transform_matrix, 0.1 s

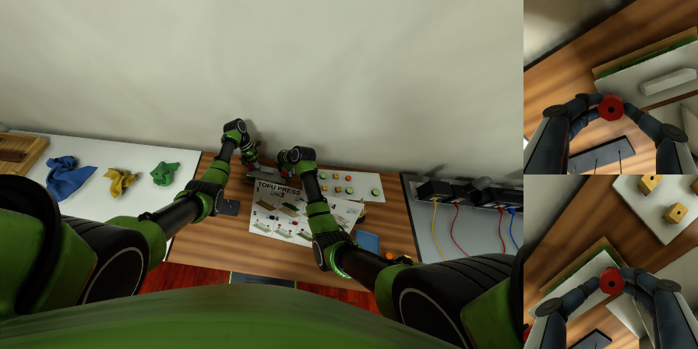R 574 -55 110, -1 0 -100, -66 -75 1, 26, tips 0 -23 145, 12 20 146, -12 20 146. L 597 113 108, 1 0 -100, -58 -82 0, 26, tips 0 25 145, 12 -18 147, -12 -19 146. Base. Camera 101 7 956, 47 5 -88, 10 -99 0
right matrix: 0.752 -0.660 -0.012 0.574 -0.660 -0.752 -0.004 -0.055 -0.007 0.011 -1.000 0.110; gripper: 0.026; thumb: 0.000 -0.023 0.145; index: 0.012 0.020 0.146; middle: -0.012 0.020 0.146
left matrix: 0.816 -0.578 0.008 0.597 -0.578 -0.816 0.000 0.113 0.006 -0.005 -1.000 0.108; gripper: 0.026; thumb: 0.000 0.025 0.145; index: 0.012 -0.018 0.147; middle: -0.012 -0.019 0.146
base: 0.000 0.000 0.000

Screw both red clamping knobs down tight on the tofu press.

right matrix: 0.503 -0.864 -0.005 0.574 -0.864 -0.503 0.000 -0.054 -0.002 0.005 -1.000 0.111; gripper: 0.011; thumb: 0.000 -0.001 0.136; index: 0.012 0.003 0.140; middle: -0.012 0.001 0.140
left matrix: 0.591 -0.807 -0.003 0.597 -0.807 -0.591 -0.002 0.113 0.000 0.003 -1.000 0.109; gripper: 0.011; thumb: 0.000 0.007 0.139; index: 0.012 -0.004 0.141; middle: -0.012 -0.008 0.142
